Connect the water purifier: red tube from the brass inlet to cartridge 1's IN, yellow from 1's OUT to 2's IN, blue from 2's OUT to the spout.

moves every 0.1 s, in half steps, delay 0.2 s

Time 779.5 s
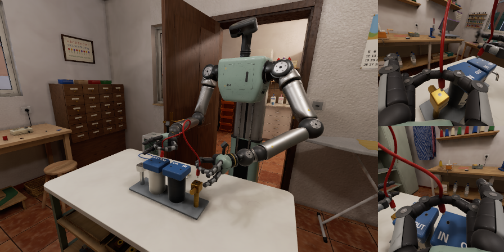C515 R471573422489504401401495510000t500491630i523577646m500505631r477577645e515567561 L509584402408504460460495591000t500511629i523411640m500496629r477422645e644551447

hold
hold
hold
hold
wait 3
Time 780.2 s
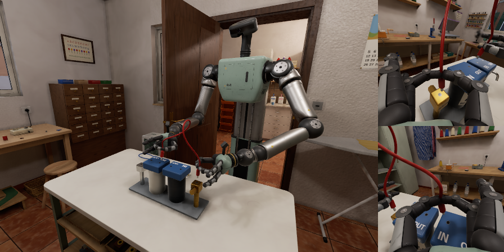C515 R471573422489504401401495510000t500491630i523577646m500505631r477577645e515567561 L509584402408504460460495591000t500511629i523411640m500496629r477422645e644551447

hold
R497504513 L504506501
R493508520 L508512499
R491512519 L506514500e493500499
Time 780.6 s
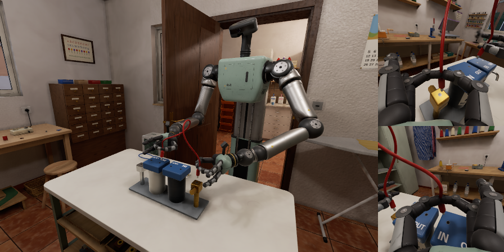C515 R471574423489504401401495510000t500491630i523577646m500505631r477577645e515567562 L510584402408504460460495591000t500511629i523411640m500496630r477422645e644551447

R494510513 L500510500
R498510506 L494508500
R499510499 L494506500
R498508496 L494506500
